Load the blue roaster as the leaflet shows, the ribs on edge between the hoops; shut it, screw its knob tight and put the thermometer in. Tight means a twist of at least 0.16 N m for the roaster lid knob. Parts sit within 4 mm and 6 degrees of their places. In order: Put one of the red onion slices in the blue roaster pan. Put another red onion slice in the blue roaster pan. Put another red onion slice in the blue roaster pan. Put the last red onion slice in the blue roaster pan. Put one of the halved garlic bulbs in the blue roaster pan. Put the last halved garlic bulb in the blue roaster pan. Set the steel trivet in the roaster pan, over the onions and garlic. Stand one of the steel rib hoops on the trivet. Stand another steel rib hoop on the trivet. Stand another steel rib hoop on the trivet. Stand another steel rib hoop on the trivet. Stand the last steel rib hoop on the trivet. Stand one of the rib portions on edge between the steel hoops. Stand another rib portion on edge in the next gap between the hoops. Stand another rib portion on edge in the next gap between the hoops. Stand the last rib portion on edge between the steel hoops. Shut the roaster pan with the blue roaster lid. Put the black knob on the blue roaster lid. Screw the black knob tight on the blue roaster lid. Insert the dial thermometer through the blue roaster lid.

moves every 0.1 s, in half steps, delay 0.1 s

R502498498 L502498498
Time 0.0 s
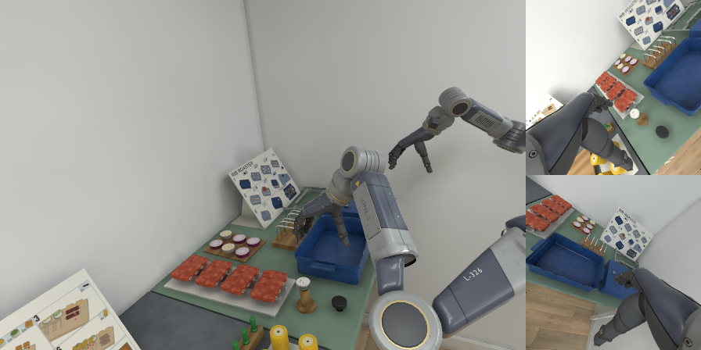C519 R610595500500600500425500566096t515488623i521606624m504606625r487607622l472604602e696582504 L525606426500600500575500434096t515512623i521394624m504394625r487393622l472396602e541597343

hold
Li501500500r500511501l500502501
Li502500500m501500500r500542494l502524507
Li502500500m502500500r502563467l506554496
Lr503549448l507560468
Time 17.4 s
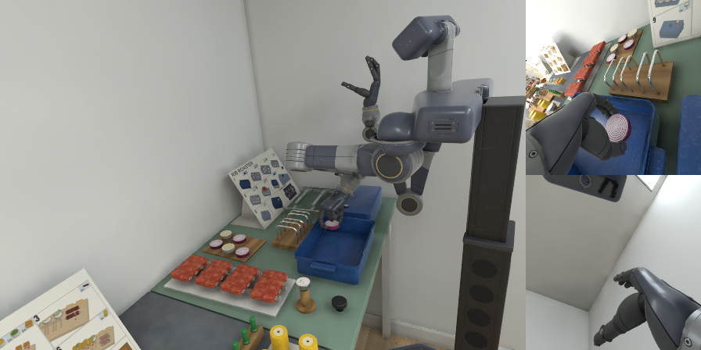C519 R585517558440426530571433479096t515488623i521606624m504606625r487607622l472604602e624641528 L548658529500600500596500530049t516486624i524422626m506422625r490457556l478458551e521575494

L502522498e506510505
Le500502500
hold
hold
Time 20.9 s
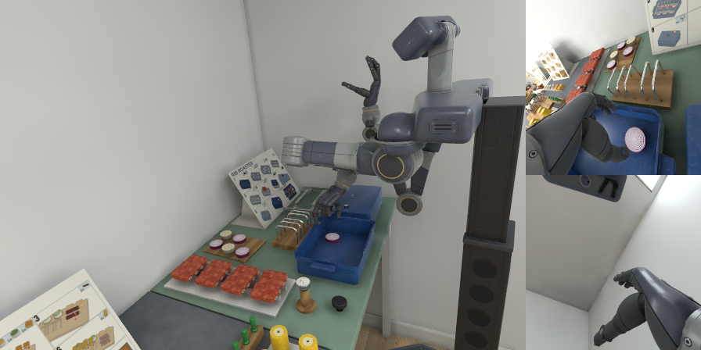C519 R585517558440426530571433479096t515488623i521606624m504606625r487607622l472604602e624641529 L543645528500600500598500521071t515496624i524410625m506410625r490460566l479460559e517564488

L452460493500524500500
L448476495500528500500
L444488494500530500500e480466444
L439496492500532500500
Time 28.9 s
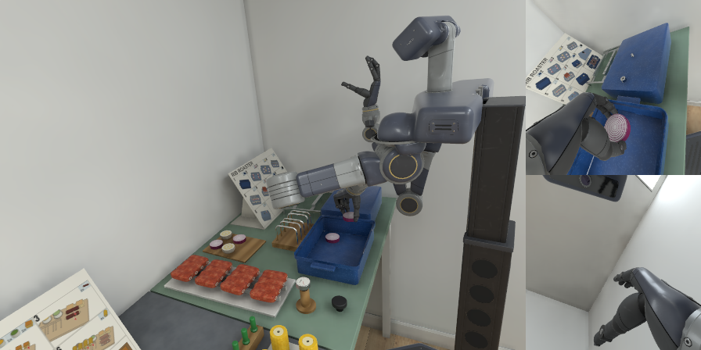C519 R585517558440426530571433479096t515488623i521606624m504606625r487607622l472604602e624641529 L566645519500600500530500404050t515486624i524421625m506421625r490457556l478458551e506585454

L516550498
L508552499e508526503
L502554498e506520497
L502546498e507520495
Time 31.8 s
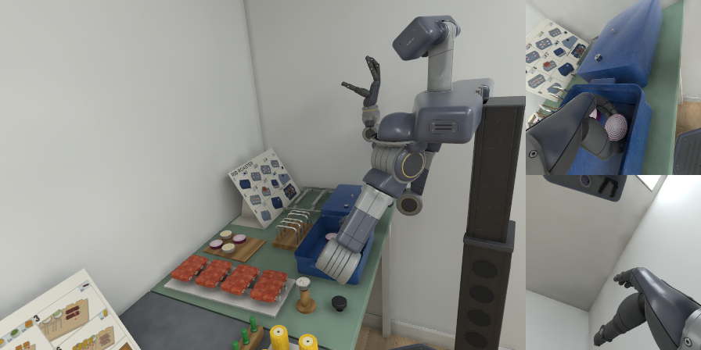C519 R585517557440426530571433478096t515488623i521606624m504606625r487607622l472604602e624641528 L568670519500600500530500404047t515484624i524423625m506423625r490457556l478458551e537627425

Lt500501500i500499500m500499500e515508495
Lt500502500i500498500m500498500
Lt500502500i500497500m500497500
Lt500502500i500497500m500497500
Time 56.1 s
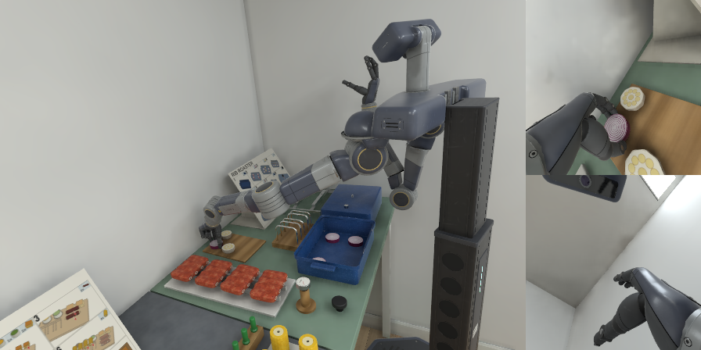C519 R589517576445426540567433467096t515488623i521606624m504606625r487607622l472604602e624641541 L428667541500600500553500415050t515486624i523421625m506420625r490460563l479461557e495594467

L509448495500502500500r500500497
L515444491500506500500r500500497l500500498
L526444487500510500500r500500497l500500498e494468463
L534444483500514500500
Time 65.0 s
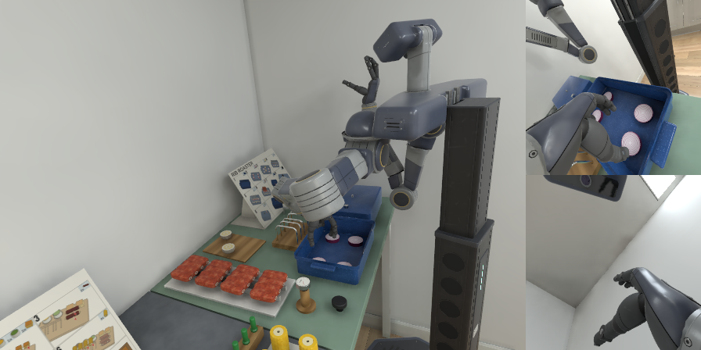C519 R589517576445426540566433467096t515488623i521606624m504606625r487607622l472604602e623641541 L527644489501600500415501447071t515497624i524410626m506410626r490460566l479461560e518568409

L407500545500466502500e469516527
L407498545500466502500e469512527
L407498543500466502500e469510531
L405500542500464502500e468508533
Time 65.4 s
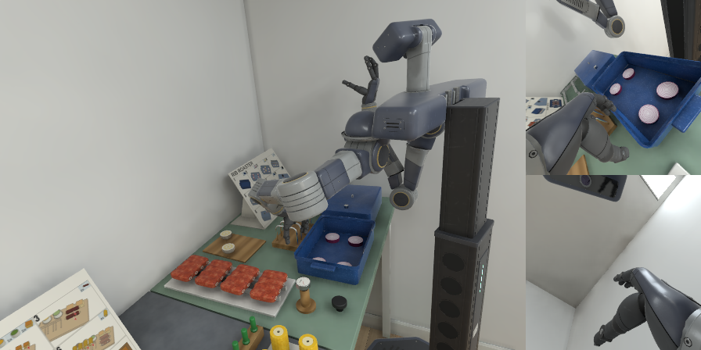C519 R589517576445426540566433467096t515488623i521606624m504606625r487607622l472604602e623641541 L505644499501600500432500427071t515497624i524410626m506410626r490460566l479461560e511571415

L407500545502464502500e468508537
L407498545502466502500e468504539
L407498543500466502500e467504543
L407498543500466502500e469508545
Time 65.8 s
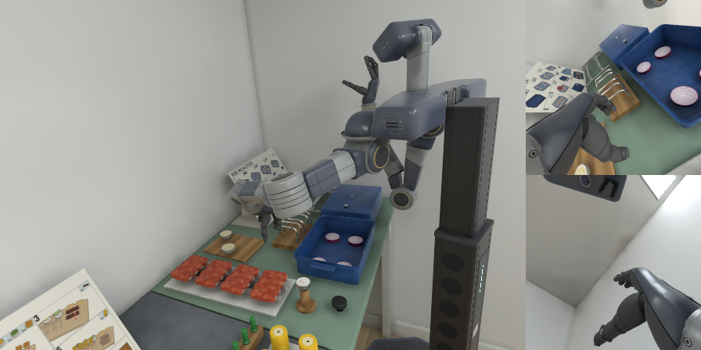C519 R589517576445426540566433467096t515488623i521606624m504606625r487607622l472604602e624641541 L483644509501600500455500411071t515497624i524410626m506410626r490460566l479461560e504572424

L407498545500466502500e469504549
L407498545500464502500e471502551
L409498543500466502500e475504552
L413500539500468502500e474506558
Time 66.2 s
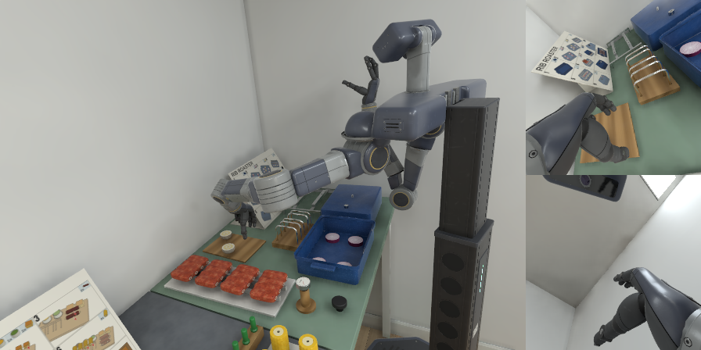C519 R589517576445426540566433467096t515488623i521606624m504606625r487607622l472604602e623641541 L462644519501600500480500402071t515497624i524410626m506410626r490460566l479461560e497574436

L426512533500472502500e481512552
L441524528502478502500e483518550
L458534520502484502500e488524543
L472542513500488502500
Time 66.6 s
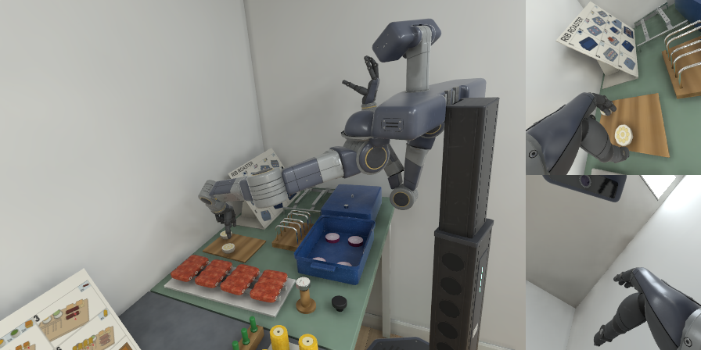C519 R589517576445426540566433467096t515488623i521606624m504606625r487607622l472604602e624641541 L446648526501600500500500400071t515497624i524410626m506410626r490460566l479461560e494577447

L487540507
L498530502500498502500
L502514500
L504504500
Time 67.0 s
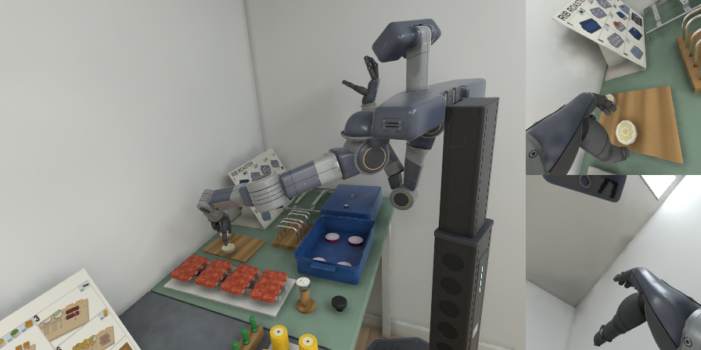C519 R589517576445426540566433467096t515488623i521606624m504606625r487607622l472604602e624641541 L443656528501600500504500400071t515497624i524410626m506410626r490460566l479461560e494582450

hold
hold
L502512498
L502526498
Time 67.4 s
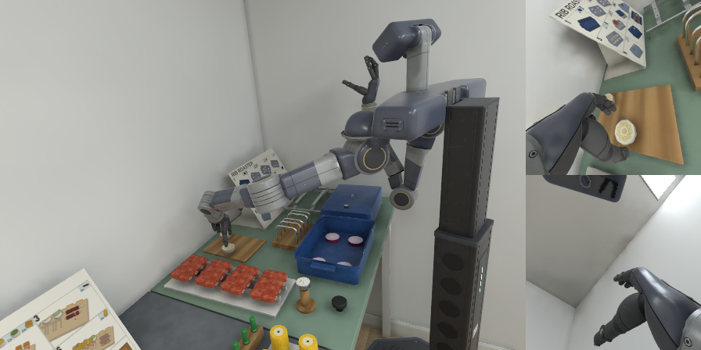C519 R590517576445426539567433467096t515488623i521606624m504606625r487607622l472604602e624641541 L443658527500600500504500400071t515497624i524410626m506410626r490460566l479461560e494583450

L502534498
L502536498
L504532500
L504524500
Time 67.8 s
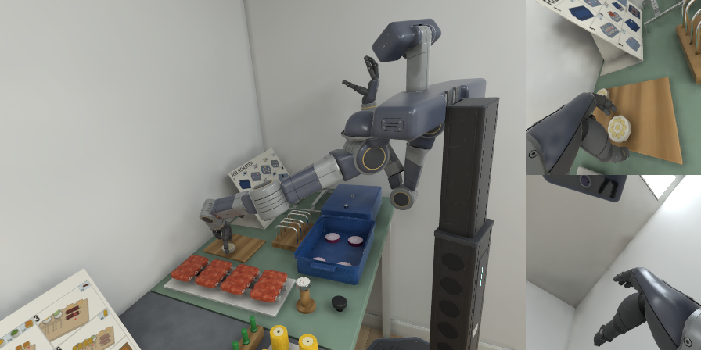C519 R589517576445426540566433467096t515488623i521606624m504606625r487607622l472604602e624641541 L443666527500600500504500400071t515497624i524410626m506410626r490460566l479461560e494589453

L504512500
hold
hold
L502498498
hold
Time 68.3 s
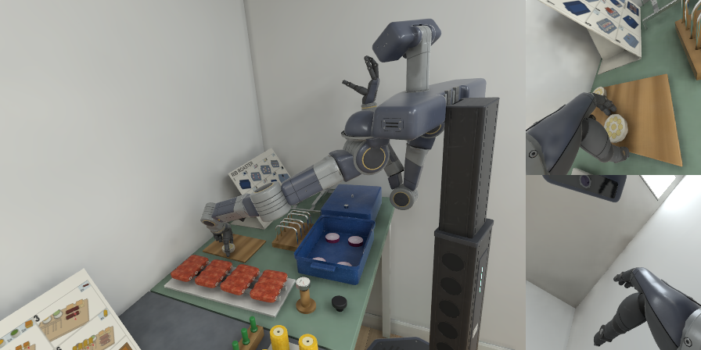C519 R590517576445426539567433467096t515488623i521606624m504606625r487607622l472604602e624641541 L443668527500600500504500400071t515497624i524410626m506410626r490460566l479461560e495590453

Lt500495500i500504500m500505500
hold
Lt500495500i500504500m500505500
Lt500495500i500504500m500505500
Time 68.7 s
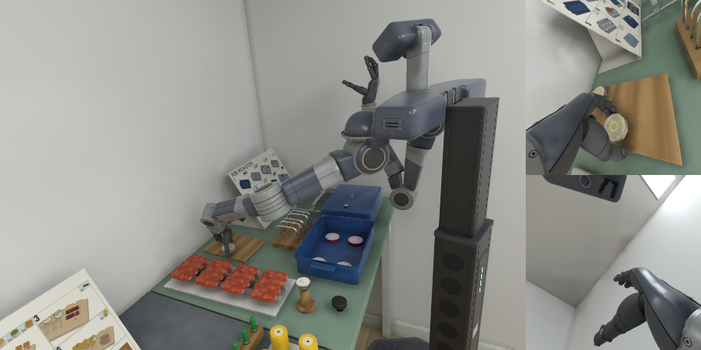C519 R589517576445426539567433467096t515488623i521606624m504606625r487607622l472604602e624641541 L443668527500600500504500400063t515493624i524414626m506415626r490460566l479461560e495590453

Li500504500m500505500
Lt500496500i500504500m500505500
Lt500496500i500505500m500505500
Lt500496500i500505500m500506500
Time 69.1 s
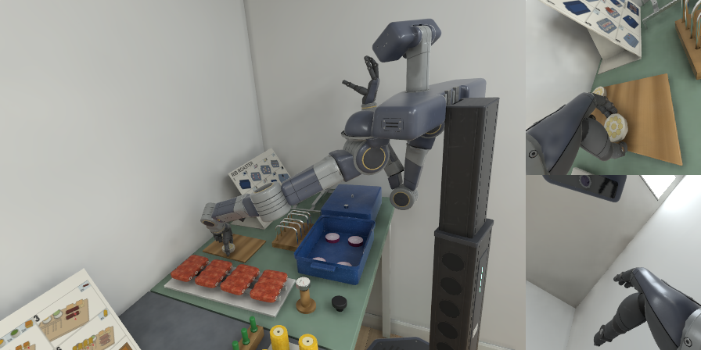C519 R589517576445426539567433467096t515488623i521606624m504606625r487607622l472604602e624641541 L443668527500600500504500400053t515488624i524419626m506421626r490460566l479461560e495590453

Lt500496500i500505500m500506500
Lt500501500i500506500m500501500
Li500506500
Lt500497500i500501500m500503499
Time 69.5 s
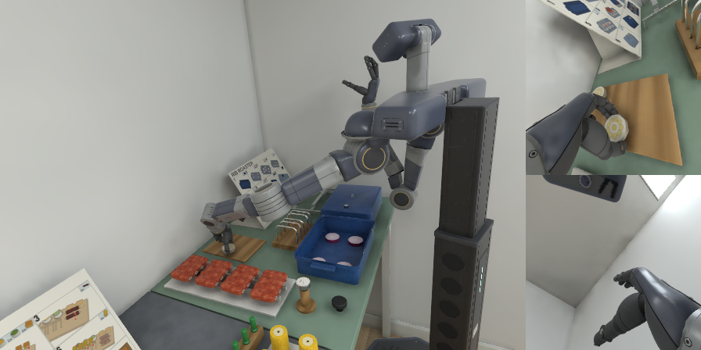C519 R589517576445426540567433467096t515488623i521606624m504606625r487607622l472604602e624641541 L443668527500600500504500400049t515488625i524425626m506424626r490460566l479461560e495590453

Lt500489499i499502499m500506498r500500499l500500499
Lt501484498i499504499m500507498r500500497l501500497
L504486500t501483498i499506499m500508498e496486500
L504468500i499508499m500509498r500500497l501499497
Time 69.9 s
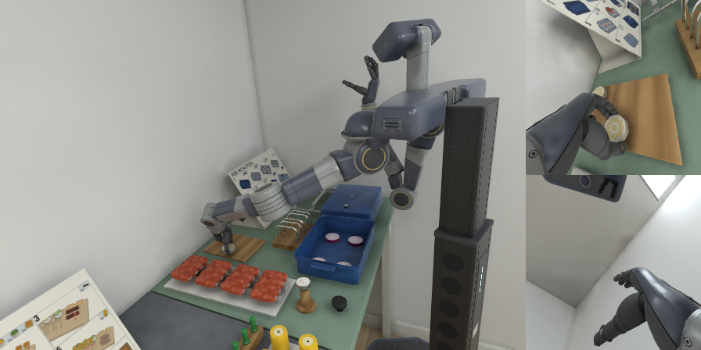C519 R589517576445426539567433467096t515488623i521606624m504606625r487607622l472604602e624641541 L443668527500600500504500400046t515486624i524425625m506425625r490460564l479461558e494589453

L506452499r500500497l501500497
L514446497500502500500r500500497l500500498
L523442496500506500500r500500497l500500498
L533442495500508500500e503460470
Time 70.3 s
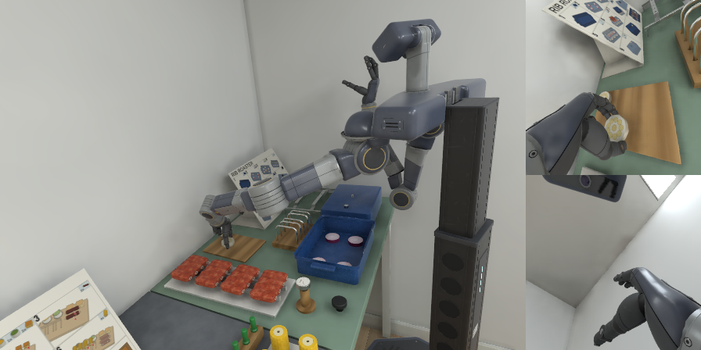C519 R589517576445426539567433467096t515488623i521606624m504606625r487607622l472604602e624641541 L444657527500600500503500400046t516486624i524425626m506425625r491460560l479461554e494582448

L543442492500508500500r500499497l500499498e501454470
L553438489500512500500
L564442488500514500500
L574454488500516500500r499499499l500499499
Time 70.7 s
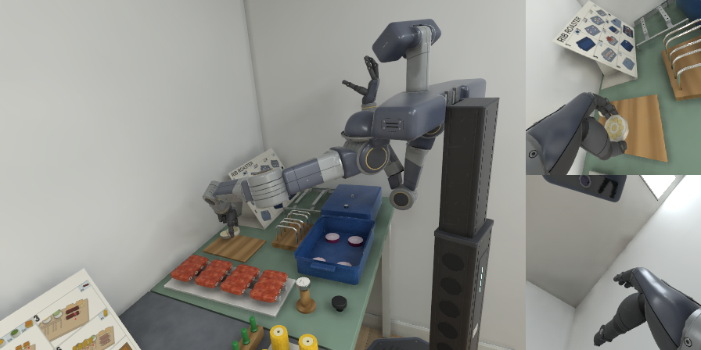C519 R589517576445426539567433467096t515488623i521606624m504606625r487607622l472604602e624641541 L454644525499600500495500400046t516486624i524426626m506425625r491459557l479460552e496572439

L582470484500520498500e516474461
L588486485500522498500
L594494484500522498500t500484498r500499499l500499499
L603498480500524500500e519490468
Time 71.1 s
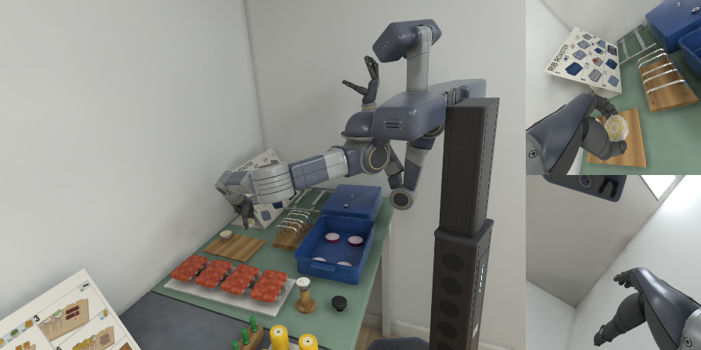C519 R590517576445426539567433467096t515488623i521606624m504606625r487607622l472604602e623641541 L473639522500600500479500402046t516486624i524426626m506425625r490458557l478459551e500568430

L609498479500526500500e519486470
L611498479500526500500e519490474
L611498481500524498500e519494474
L609498481498524498500e514492481
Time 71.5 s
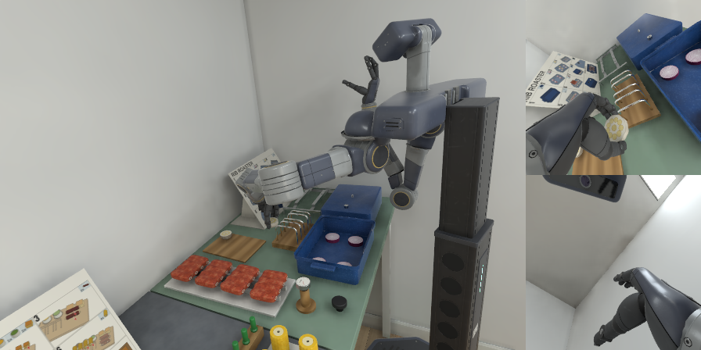C519 R590517576446426539567433467096t515488623i521606624m504606625r487607622l472604602e623641541 L496639517499600501461500408046t515486624i524426626m506425625r490458556l478458551e505565423

L607498481498526500500e512492485
L609500481500526500500e509492489
L607500481500524498500e507494493
L596500482500522498500e502492498
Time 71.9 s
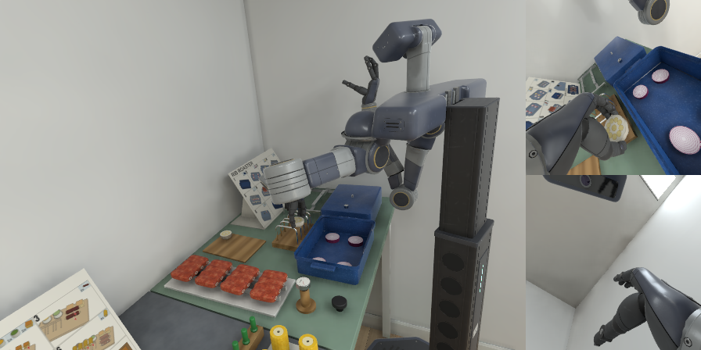C519 R589517576445426540567433467096t515488623i521606624m504606625r487607622l472604602e624641541 L520639513499600500444500417046t515486624i524426626m506425625r490458556l478458551e507563420

L580512484500520500500
L562528488500514500500
L541540494500508498500
L524546497500506498500
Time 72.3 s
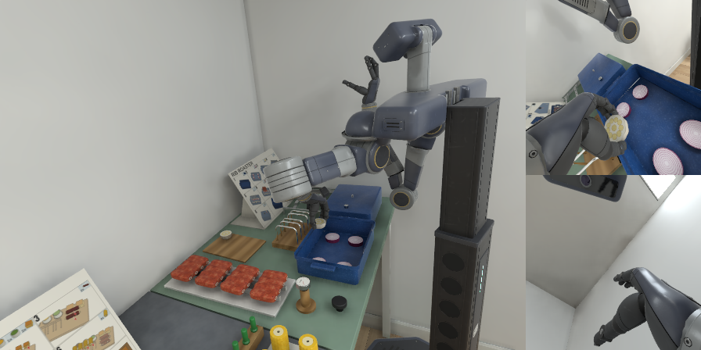C519 R590517576445426540567433467096t515488623i521606624m504606625r487607622l472604602e623641541 L536644510500600500434500425046t515486624i524426626m506425625r490458556l478458551e506565422

L512550497e486526517
L506556499
L502554500
L502542500
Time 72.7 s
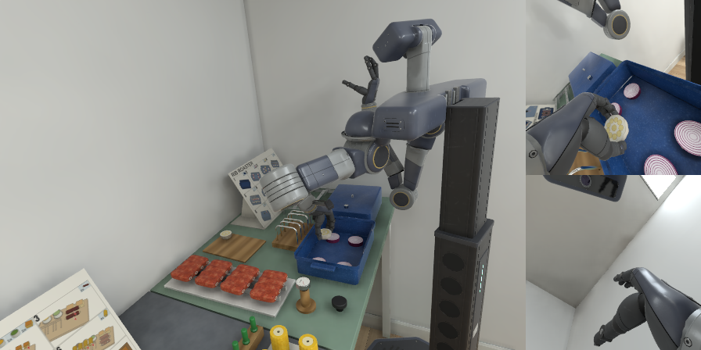C519 R589517576445426540566433467096t515488623i521606624m504606625r487607622l472604602e624641541 L538656509501600500432501426046t515486624i524426626m506425625r490458556l478458551e504573424

L502526500
L502510500
hold
hold
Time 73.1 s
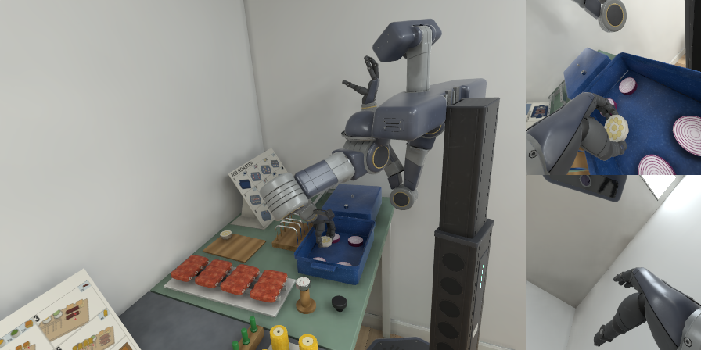C519 R589517576445426539567433467096t515488623i521606624m504606625r487607622l472604602e624641541 L538661509501600500432501427046t515486624i524426626m506425625r490458556l478458551e504575425

L502514500
L504530500
L504532500e495518514
L504528500
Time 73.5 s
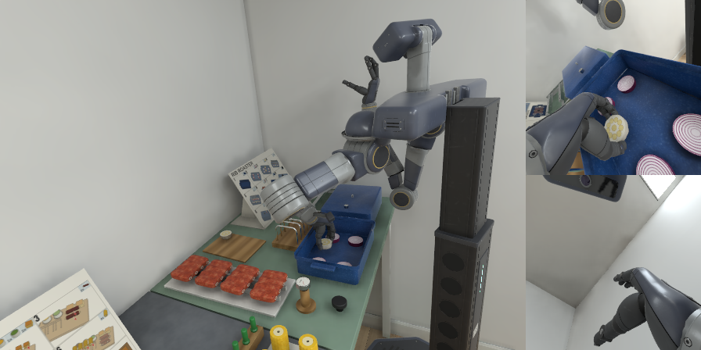C519 R590517576445426539567433467096t515488623i521606624m504606625r487607622l472604602e624641541 L538665509501600500432501426046t515486624i524426626m506425625r490458556l478458551e503578426

L504516500
hold
L502498500500500502500
hold
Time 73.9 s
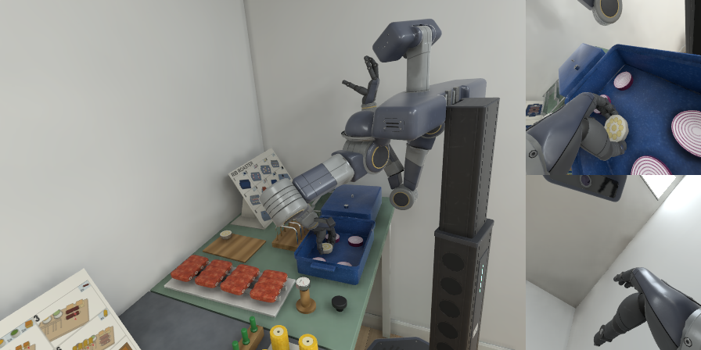C519 R589517576445426540567433467096t515488623i521606624m504606625r487607622l472604602e624641541 L538668510500600500432500426046t515486624i524426626m506425625r490458556l478458551e503579427

hold
Lt501488499i500505499m500506499
Lt500496500i500502500m500502500
Lt500501500i500499500m500499500
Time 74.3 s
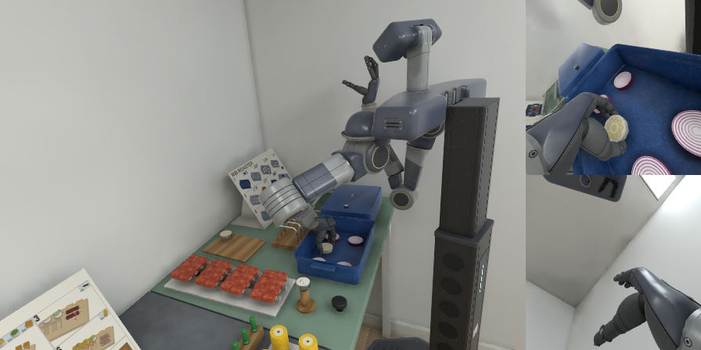C519 R589517576445426540567433467096t515488623i521606624m504606625r487607622l472604602e624641541 L538668510500600500432500426046t515486625i524425626m506425626r490458556l478458551e503579427

Lt500502500i500498500m500498500
Lt500503500i500497500m500497500
Lt500504500i500496500m500496500
Lt500510500i500487500m500488500r500500503l500502503
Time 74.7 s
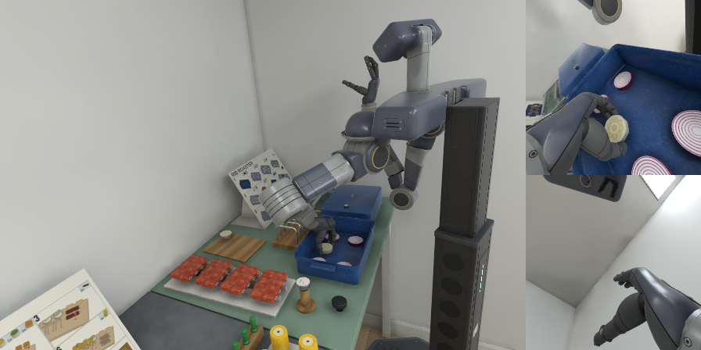C519 R590517576445426540567433467096t515488623i521606624m504606625r487607622l472604602e624641541 L538668510500600500432500426052t515489625i524423626m506422626r490458556l478458551e503579427

Lt500507500r500501504l500501503
Lr500502507l501502506
Lr500500504l500500504
Lr500500503
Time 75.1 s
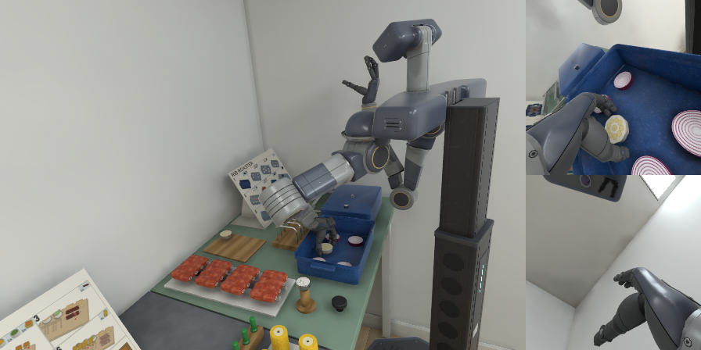C519 R590517576445426540567433467096t515488623i521606624m504606625r487607622l472604602e624641541 L538668510500600500432500426071t515497625i524411626m506411626r490459562l478460556e503579427

Lt500499500r500500502l500500502
Lt500499500r500500502
Lr500500502
L502496498
L502480498r500501501l501501501
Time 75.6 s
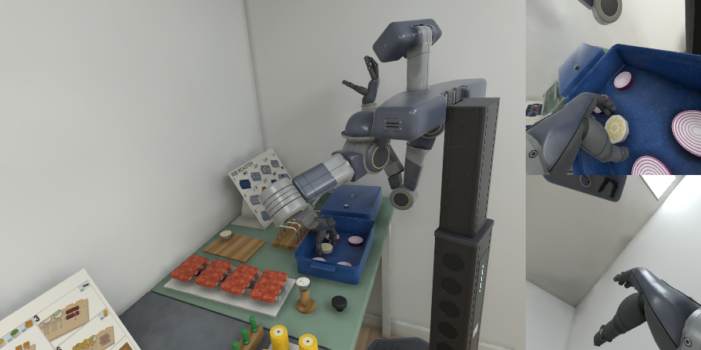C519 R589517576445426540567433467096t515488623i521606624m504606625r487607622l472604602e624641541 L538668510500600500432500426071t515496625i524410626m506411626r490459565l478460558e503579427

L504462500r500501501
L504452500
L502450500
L502450500e503468490
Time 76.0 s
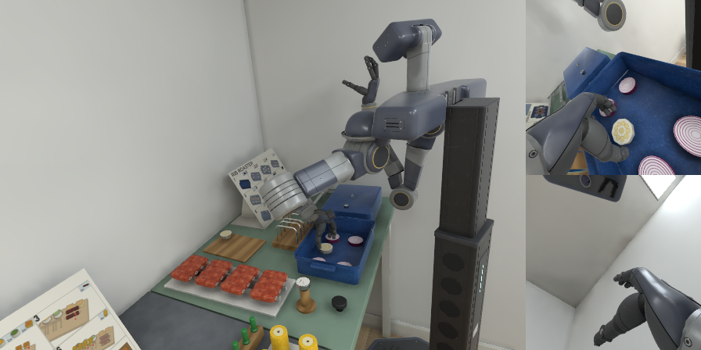C519 R590517576446426539567433467096t515488623i521606624m504606625r487607622l472604602e624641541 L538658510500600500432500426071t515496625i524410626m506411626r490460566l479461559e504573425

L500450500e503466492
L494452503500496500500e507470493
L485456509500492500500e507478493
L468464515500488500500e504484496
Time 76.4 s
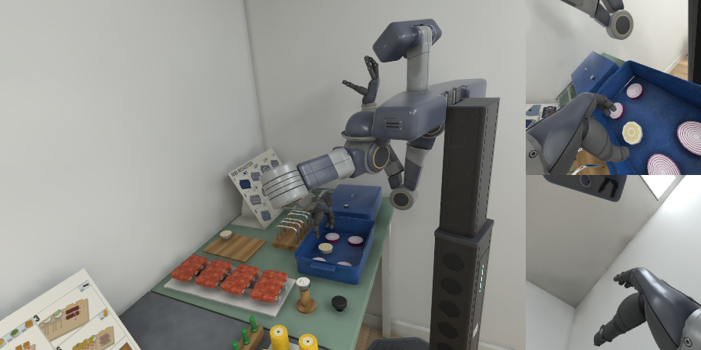C519 R590517576445426539567433467096t515488623i521606624m504606625r487607622l472604602e623641541 L536648511500600500434500424071t515496625i524410626m506411626r490460566l479461559e505567423

Re502498500 L452472521500482500500e500486502
L435484529500476500500e495496506
L422496536500470500500e488498517
L413500541500466500500e483500524
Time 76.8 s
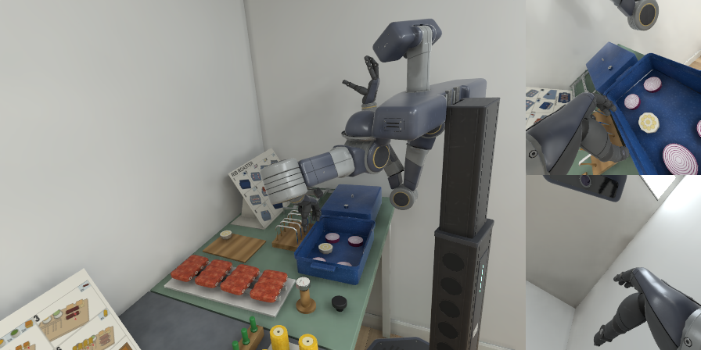C519 R590517576446426539567433467096t515488623i521606624m504606625r487607622l472604602e624641541 L521644517500600500449500414071t515496625i524410626m506411626r490460566l479461559e504565425

L409500543500464500500e484502522
L409500543500464500500e481502530
Re496502502 L407498543500466502500e480498534
L407498543502466502500e480496536
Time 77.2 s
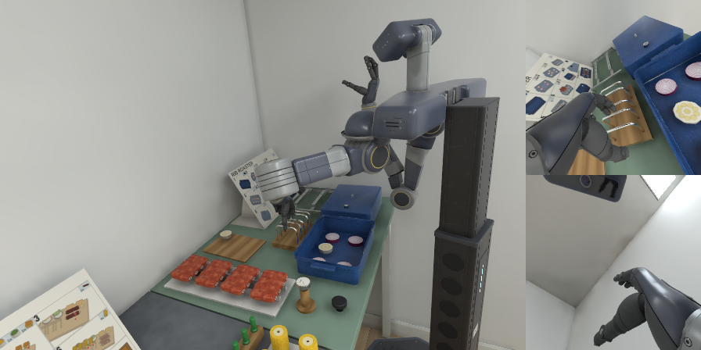C519 R589517576445426540567433467096t515488623i521606624m504606625r487607622l472604602e624641541 L500644527501600500474500403071t515496625i524410626m506411626r490460566l479461559e500565431

L409498543502464502500e480494540
L409498541500464502500e479494544
L409500541500464502500e479496552
L409498543500464502500e481494552
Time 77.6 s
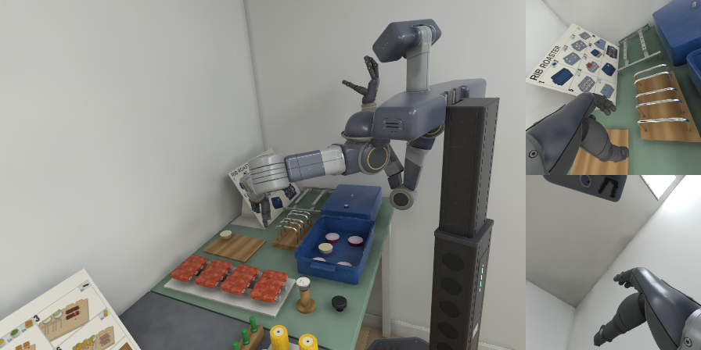C519 R589517576445426540566433467096t515488623i521606624m504606625r487607622l472604602e623641541 L479644536501600500502500400071t515496625i524410626m506411626r490460566l479461559e495564441

L407498543500466502500e482494556
L407498543500466502500e484498561
L409498541500464502500e485500565
L413500539500466502500e489502565
